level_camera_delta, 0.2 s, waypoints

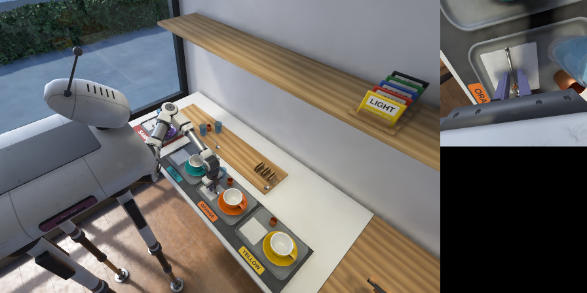R -35 1089 717, 0 100 1, 75 0 66, 17. Base. Camera 1123, 1 72 69, 100 -1 0

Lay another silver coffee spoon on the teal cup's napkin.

R500457508500500500500 B500500500
